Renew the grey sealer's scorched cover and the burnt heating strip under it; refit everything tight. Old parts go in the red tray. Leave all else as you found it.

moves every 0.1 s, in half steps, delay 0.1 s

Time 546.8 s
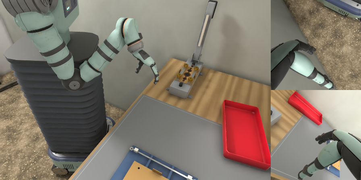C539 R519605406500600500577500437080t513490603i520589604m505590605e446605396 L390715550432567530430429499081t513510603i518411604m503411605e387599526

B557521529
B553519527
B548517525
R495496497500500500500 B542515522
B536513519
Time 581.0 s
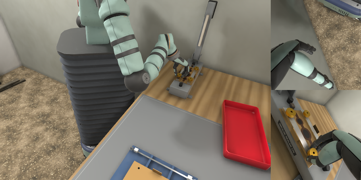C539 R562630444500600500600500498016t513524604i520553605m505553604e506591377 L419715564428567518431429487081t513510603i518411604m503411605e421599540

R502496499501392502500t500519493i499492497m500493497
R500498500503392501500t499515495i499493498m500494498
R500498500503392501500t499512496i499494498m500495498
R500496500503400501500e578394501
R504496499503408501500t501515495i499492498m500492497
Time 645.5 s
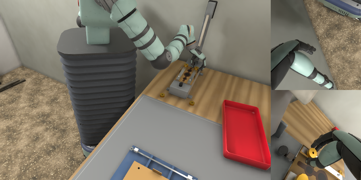C539 R589630463500600500581500442024t513521604i520557605m506558605e529591414 L419715564428567518431429487081t513510603i518411604m503411605e421599540

R499498498501474502500m499500500
R500498500502456499500t501519494i499490497m499491496
R499496498502438499500t504537481i497480492m499482491
R499496498500414500500t506542473i496477489m499478488e527448411
R499496498500396500500t505538478i497480491m499481490
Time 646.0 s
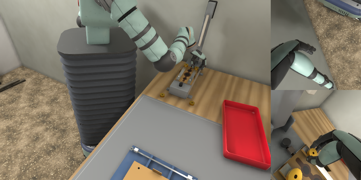C539 R589630463500600500596500473016t514525604i520554605m505554604e531587403 L419715564428567518431429487081t513510603i518411604m503411605e421599540

R499496498501388502500t504536481i496481492m499481491
R500496500503386501500t503531485i493485495m498483493
R499496503503394501500t504525489i492490496m497486494
R500496500503402501500t503518493i495494498m500489496e544414485
R503496497501406502500t502512496i497495498m500492497
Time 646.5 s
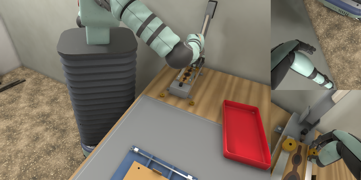C539 R589630463500600499574501567015t513526604i522552605m505556605e539568384 L419715564428567518431429487081t513510603i518411604m503411605e420599540

R507496496500412500500t501508498i499498499m500493498
R506496498502412499500t498505499m500494499
R504494499502402499500t496509498i499495499m500492498
R502496499503392501500t496516494i498492497m500490496
R503496501501386502500t496518493i498490497m500489495
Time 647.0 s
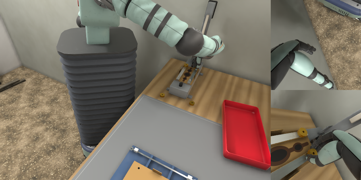C539 R589630463500600499495501600016t517525604i520554605m505555606e546561390 L419715564428567518431429487081t513510603i518411604m503411605e421599540

R503496501500388500500t496516494i499491497
R501494504500406500500t495517493i499491497m500489495
R501494504500426500500t495519493i498490497m500488495
R499494503500458500500
R499494503498486501500
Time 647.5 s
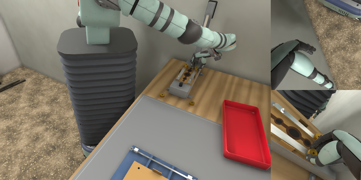C539 R589630462500600501418500557015t517526604i520553605m505555605e552561418 L419715564428567518431429487081t513510603i518411604m503411605e421599540

R499494503498496501500t495518493
Rt495517494i499492498m499490496
R499496504500502500500t496512496i499495498m500493497
R499496504500508500500t499504499i500498499m500497499
R499496504500518500500t501500500i500501500m501500500
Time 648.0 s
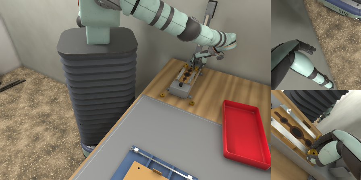C539 R589630462500600500415500552016t516525604i520553605m505555605e552561421 L419715564428567518431429487081t513510603i518411604m503411605e421599540

R499496504500538500500t500499500m500501500
R499496503500558500500t500499500i499502500m500502500e495502422
R498498501500582500500t499499500i499502500m500502500
R497498499500600500500t499498500i499503500m500503500
R497496497500608500500
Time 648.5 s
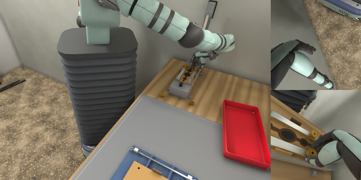C539 R590630463500600499445501584022t516522605i520556605m506558606e550562404 L419715564428567518431429487081t513510603i518411604m503411605e420599540

R497496497500608500500
R497498499502600499500t499499500i500501500
R496498501504590499500
R495498504502586499500t499499500e477520474
R497496503503590501500t499499500e460568486
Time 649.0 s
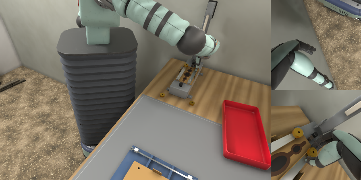C539 R589630462500600499537501593026t515520604i520559605m506560606e546557385 L419715564428567518431429487081t513510603i518411604m503411605e420599540

R502496499500600500500t498499500i500501500
R504496499499608498500
R504496499499610496500
R502496499497612497500
R500498500497606499500
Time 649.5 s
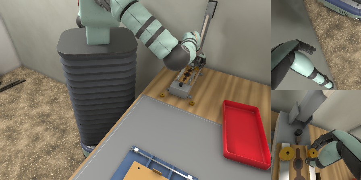C539 R589630463499600501597501526027t514519604i520559605m506560606e537575389 L419715564428567518431429487081t513510603i518411604m503411605e420599540

R499500498497590499500
R497500499496566499500
R497500497496534501500
R497500497498510501500
hold
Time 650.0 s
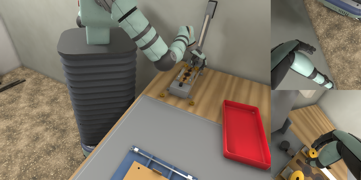C539 R589630463500600501590500457027t513519604i520560605m506560606e531588407 L419715564428567518431429488081t513510603i518411604m503411605e420599540

hold
hold
hold
R500498500
hold
hold
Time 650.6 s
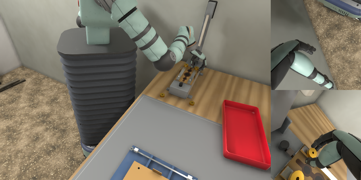C539 R589630463500600500590500457027t513519604i520560605m506560606e531588407 L419715564428567518431429487081t513510603i518411604m503411605e420599540

R499496498500498500500t499501500i500499500m499498500
R499496498500496500500t499505500i500495500m499494500
R499498498500494500500
R500498500500490500500t500505500i500495500e506490487
R500498500500484500500t501513496i499494498m500494497e510486480
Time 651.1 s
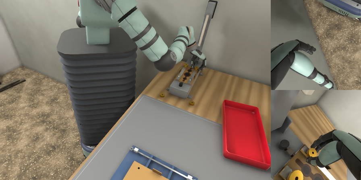C539 R589630463500600500592500460020t513522605i520556606m505555606e531588406 L419715564428567518431429487081t513510603i518411604m503411605e420599540

R499498498500474500500t503528488i498487495m500486493
R499496498500458500500t505536482i498483493m499483491
R500496500500442500500t504532484i498484494m499485492
R502496499502420499500i498483494m500484493
R501496497503402501500t502529487i498485495m502486494
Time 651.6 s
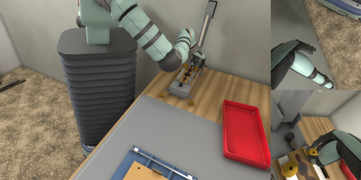C539 R589630463500600499600500499015t514526604i520554605m503553604e534582397 L419715564428567518431429487081t513510603i518411604m503411605e420599540

R500496500501394502500t500526489i498487495m501488495e526424439
R499496503501394502500t499521492i498489497m500489496
R498496501503402501500t499516495i498492498m500492497
R498496501503410501500t500512496i499494498m500494497e540426499
R500496500500416500500t500509498i499496499m500495498
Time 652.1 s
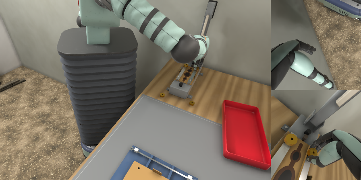C539 R589630463499600499559501581017t512525604i520554605m505555605e541563383 L420715564428567518431429487081t513510603i518411604m503411605e421599540

R502496499500418500500t501507498i499497499
R502496499500414500500t501512497i499494499m500493498
R500496500502404499500t501518493i498491497m500491496
R498496501503396501500t500522492i498488496m500489496
R498496501501392502500t500520492
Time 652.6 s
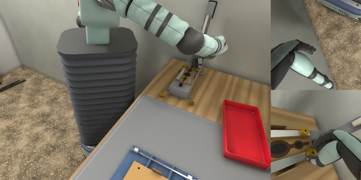C539 R590630462500600500480500598017t514525604i520555605m505554605e547560392 L419715564428567518431429487081t513510603i518411604m503411605e420599540

R498496501500396500500t500521492m500489495
R496496501500410500500
R496496501498430501500t500519493m500489495
R496496499498460501500t500518494i498490497m500490496
Rt499517494m500491496
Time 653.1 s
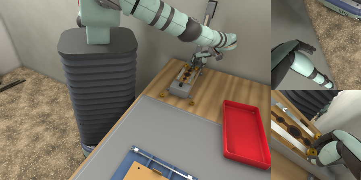C539 R590630463499600501416499554016t514525604i520555605m506554605e552561419 L419715564428567518431429488081t513510603i518411604m503411605e420599540

R497496499497496499500t499516495i498491498m499492497
Rt499515495i499492498
Rt499511497i499494498m500494498
R497496499500508500500t500504499i500498499m501498499
R497498499500518500500t500499500i500501500m501500500
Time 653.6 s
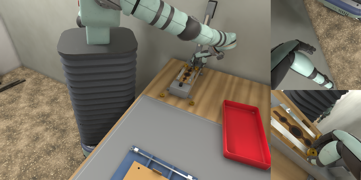C539 R590630463500600500415500552017t513524604i520555605m505554605e552561422 L419715564428567518431429487081t513510603i518411604m503411605e420599540

R497498499500538500500i500501500m500501500e499500446
R497496499500560500500t500499500i500502500m500502500
R499498496500582500500t500498500i500502500m500503500
R499498496500600500500t501497500i500504500m500504500
R497498497502608499500i500502500e474490397
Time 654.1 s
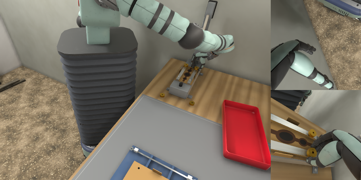C539 R590630463500600499454501589023t513521604i521558605m506557605e550562405 L419715564428567518431429487081t513510603i518411604m503411605e421599540

R497498499502608499500
R497498499502600499500t500499500
R496496501502588499500e497470465
R493496504502582499500e479518473
R494498502503590501500e460566482
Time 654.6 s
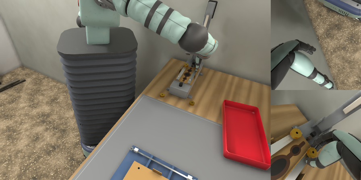C539 R589630463499600499543501590027t513519604i521559605m506560605e547555386 L419715564428567518431429487081t513510603i518411604m503411605e421599540

R502496499500598500500
R503496497499606498500
R503496497499612496500
R502498499497612497500
R500498500497606499500
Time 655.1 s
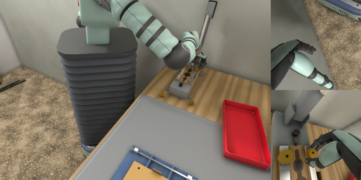C539 R589630463499600501599501516028t513519604i521559605m506560605e538573388 L419715564428567518431429487081t513510603i518411604m503411605e420599540

R497498499497590499500
R497500499496570499500
R497500499496538501500
hold
hold
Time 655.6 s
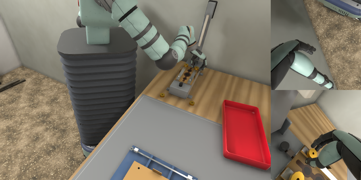C539 R590630463500600501590501456028t513519604i521559605m506560606e533586406 L419715564428567518431429488081t513510603i518411604m503411605e421599540

hold
R499498498500498500500t500503500i499497500m500496500
R499498498500496500500t500505500i499495500m500494500
R499496498500494500500i500495500
R499496498500490500500t500501500i500499500m500499500
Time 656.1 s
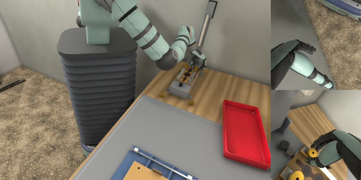C539 R589630463500600500591500458021t513522605i520556605m506556606e533586406 L419715564428567518431429487081t513510603i518411604m503411605e421599540

R499498498500484500500t501519494i499492497m499492496e510486480
R498498501500474500500t504535484i498484494m499484492
R500496500500458500500t504539479i497481492m499481490
R499496498500440500500t504536481m499483491
R501496497502420499500t503535482i497482493m499482492
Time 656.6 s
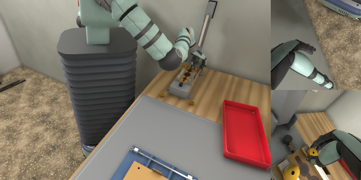C539 R589630463500600500599500484016t514525604i520554605m505554605e535582400 L419715564428567518431429487081t513510603i518411604m503411605e420599540

R501496497502402499500t502531485i498483494m500485493e520434428
R499496498500394500500t501527488i499485495m503489495
R500496500501394502500t499522491i499488496m503492496
R500496500503402501500t498517494i500490497m502493497
R498496501503414501500t499513496i499492498m501494498e539424502
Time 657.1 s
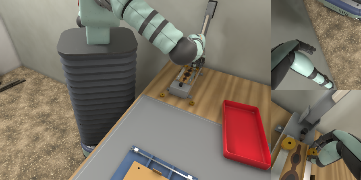C539 R589630462500600499572501569016t513525604i520555605m504554605e541566384 L419715564428567518431429487081t513510603i518411604m503411605e421599540

R500496500500418500500t499510497i499494498m501495498
R502496499500420500500t501510497e516492522
R502496499500418500500t501512497i498493498m500493498
R500496500502408499500t501518494i498490497m500491497
R498496501502398499500t502525490i498486496m499488496
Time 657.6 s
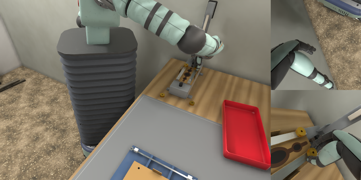C539 R590630462500600499503501600017t513524604i520555605m505554605e547558388 L419715564428567518431429487081t513510603i518411604m503411605e420599540

R498496501501394502500m500488495
R498496501498394501500t501523491i498487496
R496496501500406500500t501520493i497488496m500490496
R496496499500424500500t501517494i497490497m500492497
R496496499498454501500t500514495i498492497m500493497
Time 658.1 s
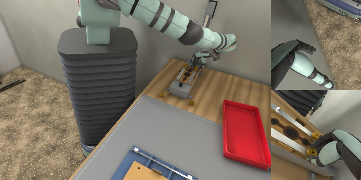C539 R590630463500600501423499563016t513525604i520554605m505554605e552561413 L420715564428567518431429488081t513510603i518411604m503411605e420599540

Rt500512496i499493498m500495498
R497496499497496499500t500511497i499494498
Rt500513496i499493498
Rt501517495i498490497m500492497
Rt501520493i498489496m500491496
R497496499t501521493i498489496
